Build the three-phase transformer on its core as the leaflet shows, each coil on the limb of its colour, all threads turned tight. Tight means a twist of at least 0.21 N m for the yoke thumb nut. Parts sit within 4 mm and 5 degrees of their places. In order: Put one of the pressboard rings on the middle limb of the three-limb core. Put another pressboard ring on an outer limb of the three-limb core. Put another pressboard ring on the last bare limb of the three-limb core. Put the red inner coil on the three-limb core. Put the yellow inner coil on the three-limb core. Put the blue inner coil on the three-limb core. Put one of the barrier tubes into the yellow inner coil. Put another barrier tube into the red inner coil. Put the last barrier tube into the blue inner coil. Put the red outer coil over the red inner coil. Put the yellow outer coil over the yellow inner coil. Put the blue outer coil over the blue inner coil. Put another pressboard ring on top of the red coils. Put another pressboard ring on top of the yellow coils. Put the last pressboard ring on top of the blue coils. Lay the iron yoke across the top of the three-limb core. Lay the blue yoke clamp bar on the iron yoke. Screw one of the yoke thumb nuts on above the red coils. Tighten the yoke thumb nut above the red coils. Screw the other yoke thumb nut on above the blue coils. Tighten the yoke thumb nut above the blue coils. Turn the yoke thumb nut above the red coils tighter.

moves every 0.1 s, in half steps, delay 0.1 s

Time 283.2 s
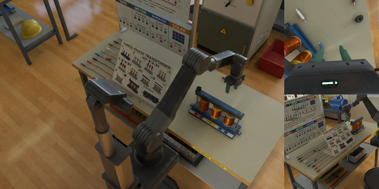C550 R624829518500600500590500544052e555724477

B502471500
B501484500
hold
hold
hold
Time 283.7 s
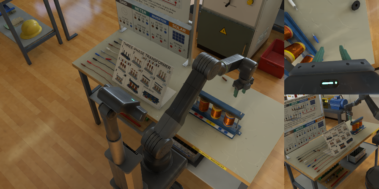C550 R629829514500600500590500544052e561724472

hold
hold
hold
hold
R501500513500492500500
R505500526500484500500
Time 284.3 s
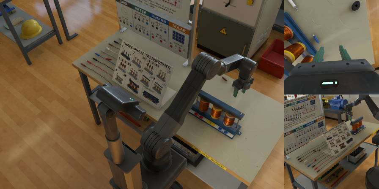C550 R630829514500600500589500545052e561724472

R508506540500474500500
R509510550501468499500
R510514557501466499500
R510514557500464500500
R510516557500464500500
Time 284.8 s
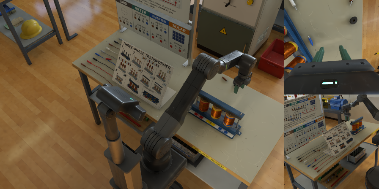C550 R633832527500600500574500567052e564734480

R511516555500464500500
R513516557501464499500
R511516558501464499500
R511518555500464500500
R511520555500464500500
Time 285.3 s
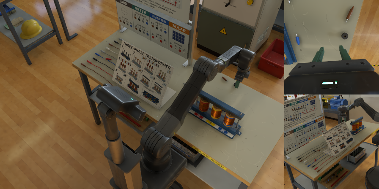C550 R636837542500600500547500588052e567749490

R510524554501466499500
R509524550501470499500
R506524536500478500500
R504522521500486500500
R501512510501492499500
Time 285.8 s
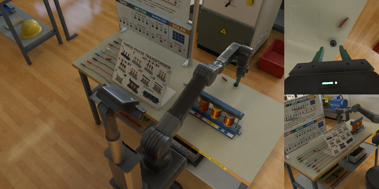C550 R639843555500600500522500598052e569767497

hold
hold
hold
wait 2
R499498496
hold
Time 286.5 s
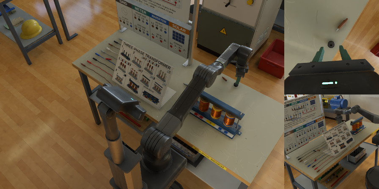C550 R639844556500600500520500598052e569767497

R500498497
hold
hold
hold
R497516497
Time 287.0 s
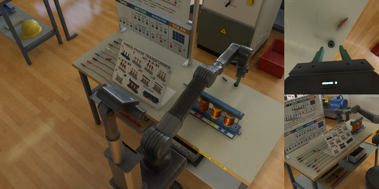C550 R640844556500600500520500598052e569768497

R497534497499502501500
R499544496
R500544497
R499536496
R497528497
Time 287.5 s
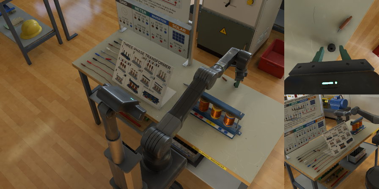C550 R640855555500600499521501598052e570774498

R497512497
R499504499
hold
R499498499500500500460
R499498499500500500460
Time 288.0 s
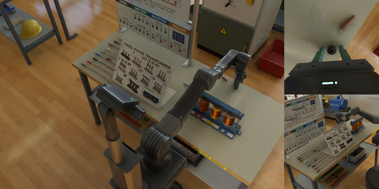C550 R640857555500600500521501598052e570775498

R499498499500500500460
hold
R497498497501500499460
R497498497501500499472
R497498497500500500500
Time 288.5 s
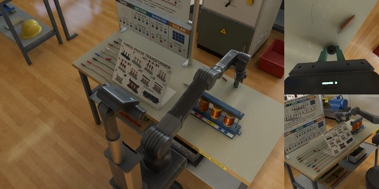C550 R639857555500600500521500598027e570774498

hold
hold
R499498499
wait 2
R499474496
R496450490501494499500
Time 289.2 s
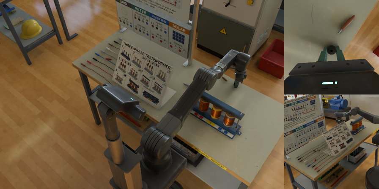C550 R640856555500600500521500598027e570773498

R492436469501482499500
R486440447500470500500
R485446437499464501500
R485456435499462501500
R485462435500462500500
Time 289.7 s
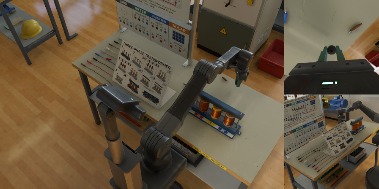C550 R637841542500600500494500600027e567749490

R483464436500464500500
R483466436499464501500
R485466437499462501500
R485466437500462500500
R483466436500464500500
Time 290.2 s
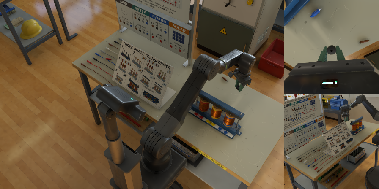C550 R632832526500600501460499591027e563732479

R485466435500464500500
R485468437499462499500
R485468437499462499500
R483466436499462501500
R483466436499464501500
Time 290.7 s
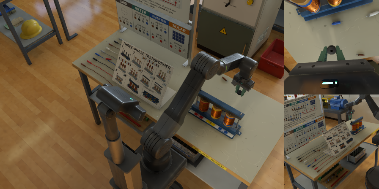C550 R628824508500600501430500572027e558719468

R485468437500464500500
R485468437500462500500
R485466437500462500500
R483466436499464499500
R483466436499464499500
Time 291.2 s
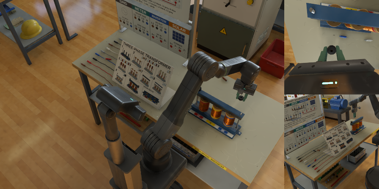C550 R625815491500600501410500543027e552709456

R485468437499462501500
R485470437499462501500
R484472440500464500500
R484474443500468500500
R487480457500474500500
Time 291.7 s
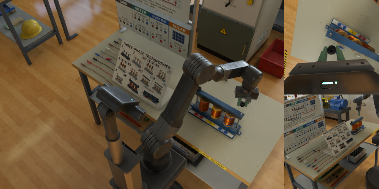C550 R621807475500600501401500511027e546701446

R492490472499482499500
R495496486
hold
hold
hold
hold
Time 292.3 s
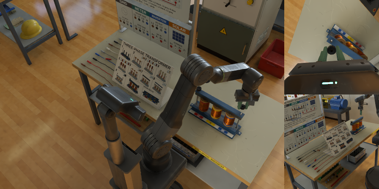C550 R620806471500600500400500503027e545700444

R497506489
R496512479501500501500
R496512479
R498512486
R499512493
R497510497
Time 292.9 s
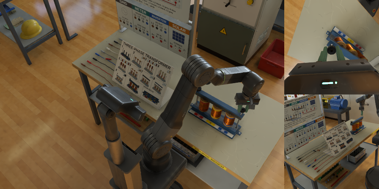C550 R620810468500600501400500503027e546701443

R496510498
R497512500
R497512500
R497512500
R497506500500500500500
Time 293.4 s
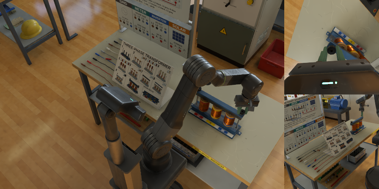C550 R620813467500600500400500503027e547701444

R497504500
hold
hold
R497504500500542500500
R497504500500584500500
R497504500500602500500
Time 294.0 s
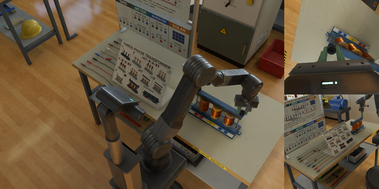C550 R620813467500600500405500532027e547701444

R497504500500604500500
R497504500500602500500
R497504500500602500500
R497504500501604501500
R497504500501604501500
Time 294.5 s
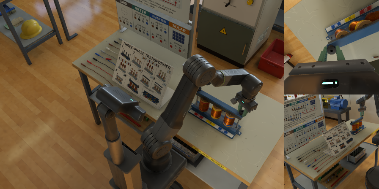C550 R620813467500600500472500596027e547701444

R497504500499604501500
R499504499500604500500
R499504499500602500500
R499504499501602501500
R499504499500604500500
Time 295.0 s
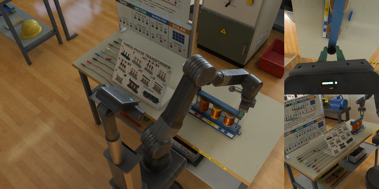C550 R620813468500600500562500579027e547701444

R499504499500604500500
R499502499500604500500
R499502499500604500500
R499502499500602500500
R497502497500602500500
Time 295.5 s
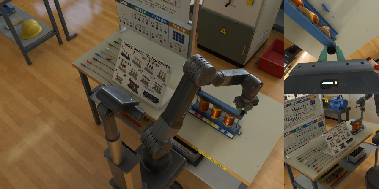C550 R620813468500600500600500495027e547701444

R497502497500604500500
R496502498500598500510
R496502498500562500500
hold
hold
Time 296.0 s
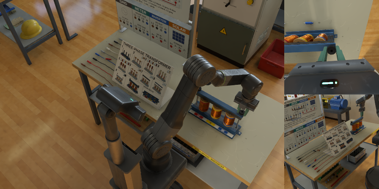C550 R620814467500600500576500435037e547701444

R499500499500492500500
R499498499500456500500
R499498499500416500500
R497498500500396500500
R497498500500392500500
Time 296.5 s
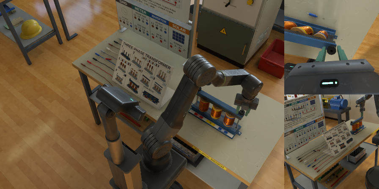C550 R620814467500600500598500482037e548702444

R497498500500392500500
R497498500501392501500
R499498499501392501500
R499498499501392499500
R496498498501392499500
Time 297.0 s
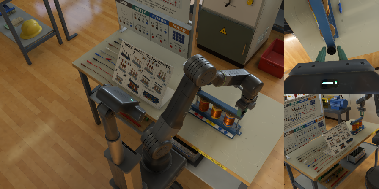C550 R620814468500600500559500581037e548702444

R496498498500394500500
R499500499500394500500
R499500499500392500500
R497498500500392500500
R497498500500392500500
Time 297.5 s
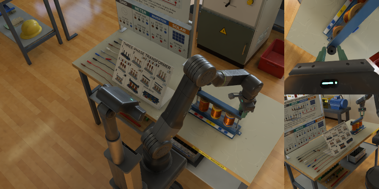C550 R620814468499600500464500593037e548702444

R497498500500392500500
R497498500500392500500
R497498500501392499500
R499498499501392499500
R497498497500392500500
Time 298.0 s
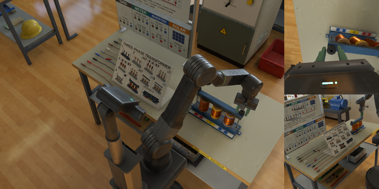C550 R620814468500600500404500528037e548702444

R499498499500394500500
R497500500500394500500
R497500500500392500500
R496498498501392499500
R497498497501392499500
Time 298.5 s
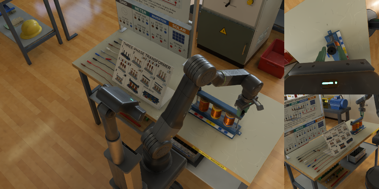C550 R620814468499600500425500434037e548702444

R499498499500392500500
R499498501500392500500
R497498500501392499500
R496498498501400499500
R497498497500438500500
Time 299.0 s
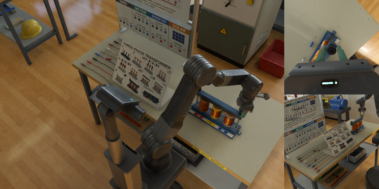C550 R620814467500600500514500401037e547701444

R499498499500478500500
hold
R497498500500500500462
hold
hold
hold
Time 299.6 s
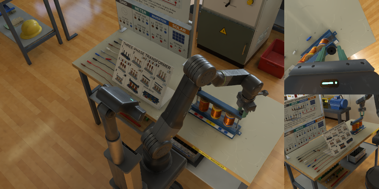C550 R620814467499600500524500403028e548702444

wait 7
R497500500
hold
hold
R496500498500546500500
R496500498500590500500
R496500498500606500500
R496500498500608500500
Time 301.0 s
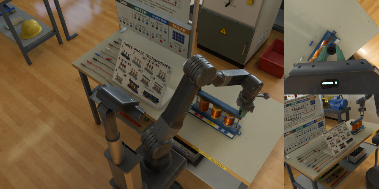C550 R620814468499600500481500402027e548702444

R496500498500608500500
R497500500499608501500
R497500500499608501500
R496498498500608500500
R496498498499608501500
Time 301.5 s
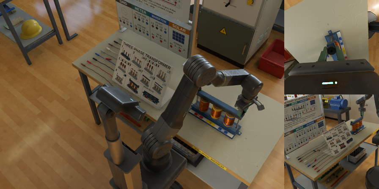C550 R620814468500600501407500464027e547701444

R496498498499608501500
R494498500500608500500
R494498500499608501500
R496498498499608501500
R496498498500608500500
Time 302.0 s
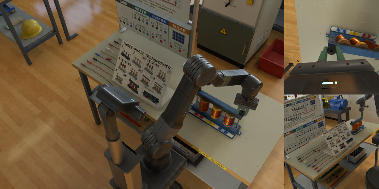C550 R620814468500600500420500560027e547701444

R496498498500608500500
R496498498500608503500
R496498501501608501500
R496498501500608500500
R496498501500608500500
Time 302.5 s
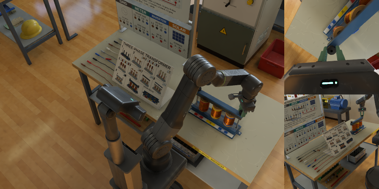C550 R620814468500600500508500600027e547701444

R496498498500608500500
R496498498500608500500
R496498498500608500500
R496498498500608500500
R494498500500608500500
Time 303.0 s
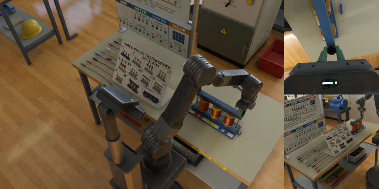C550 R620814468500600500589500546027e547701444

R494498500500608500500
R494498500500608500500
R496498498500608500500
R496498498501600501510
R496498498500562500500
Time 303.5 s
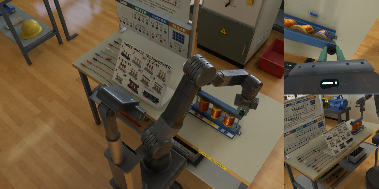C550 R620814468500600500587500450027e547701444

R494498500500522500500
hold
hold
hold
R500498500500492500500
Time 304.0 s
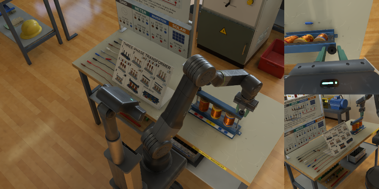C550 R619814468500600500576500435037e547701444

R500498500500456500500
R499498499500416500500
R499498499500396500500
R499498499500392500500
R497498500500392500500
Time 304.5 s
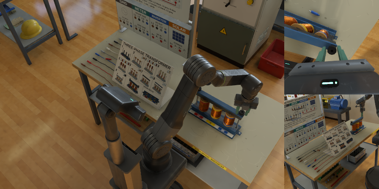C550 R620814468500600500600500492037e548702444

R497498500500392500500
R496498498500392500500
R496498498500392500500
R497498500500392500500
R499498499501392501500
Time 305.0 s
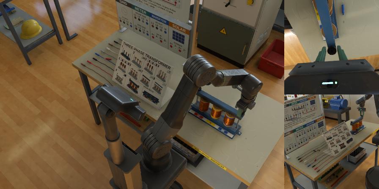C550 R619814468500600500560500580037e547701444

R499498499501392501500
R499500499501394499500
R497500500501394499500
R497498500500392500500
R497498500500392500500
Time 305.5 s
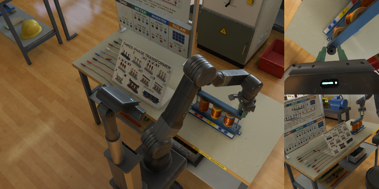C550 R619814468499600501464499593037e548702444

R497498500500392500500
R497498497500392500500
R497498497501392499500
R497498500501392499500
R497498500500392500500
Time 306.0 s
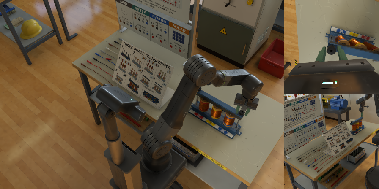C550 R619814468499600501402499519037e548702444

R497498500500392500500
R499498499501392499500
R499498499501394499500
R497498497500394500500
R497498500500392500500
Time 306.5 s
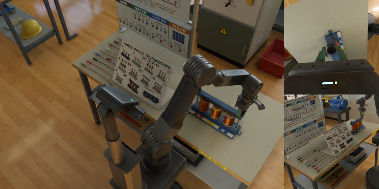C550 R620814468499600500431500427037e548702444

R497498500501392499500
R497500500501392499500
R496498498501400499500
R497498500500438500500
R499498499500478500500
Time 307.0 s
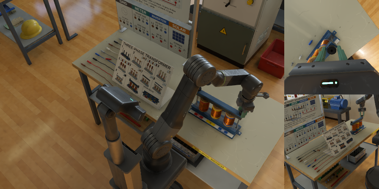C550 R619814468499600500519501402037e548702444

hold
R497498497500500500462
hold
R497498500
hold
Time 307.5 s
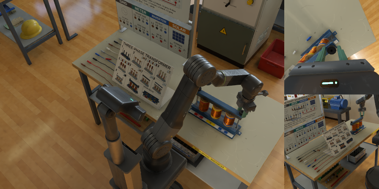C550 R619814467499600500523500403028e548702444

hold
hold
R497498500500544500500
R497498500500590500500
R497498500499606499500
R497498500499608499500
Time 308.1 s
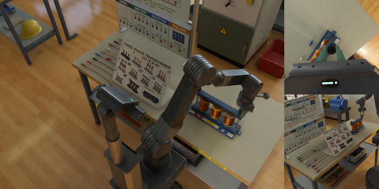C550 R619814468499600500472500404027e548702444

R497498500500608500500
R497498500500608500500
R497498500500608500500
R496498498499608501500
R496498498499608501500
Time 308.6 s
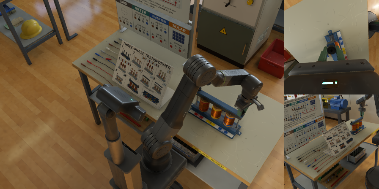C550 R620814468500600501407500464027e547702444

R496498498499608501500
R496498498499608501500
R496498498499608501500
R496498498499608501500
R496498498499608501500
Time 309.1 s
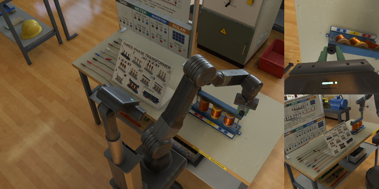C550 R620814468500600500426500568027e547701444

R496498498500606503500
R494498500500606503500
R494498500499608501500
R494498500500608500500
R494498500501608501500
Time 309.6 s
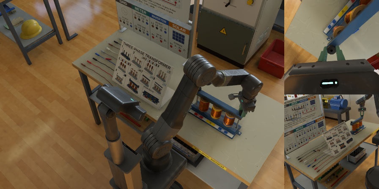C550 R620814467500600500507500600027e547701444

R494498500501608501500
R494498500500608500500
R494498500501608501500
R494498500501608501500
R496498501500608500500
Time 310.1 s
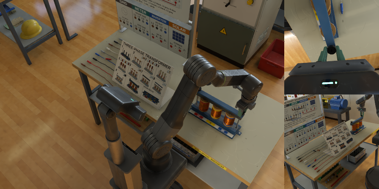C550 R620814467500600500588500547027e547702444

R496496501500608500500
R496496501500608500500
R496496501500608500500
R496496501500600500510
R496496501500562500500
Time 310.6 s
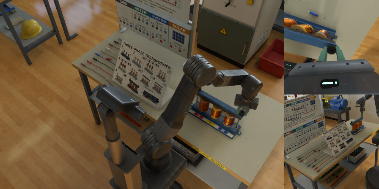C550 R620814467500600500587500451027e547701444

R496496501500524500500
hold
hold
hold
R500500500500492500500
